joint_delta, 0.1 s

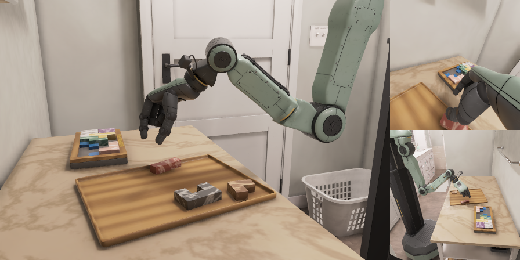R joints -17 6 122 -20 -87 58, 607 114 98, 29 30 -91, 77 -63 3, 22, tips 20 27 149, 20 85 150, 8 52 90, -14 48 79. Torso joints 599. Base. Camera 455 892 316, 5 -97 -25, -100 -5 -1

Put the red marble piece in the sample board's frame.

R468453500466552598499t500499500i500500500m500501500r500500499 B500500500
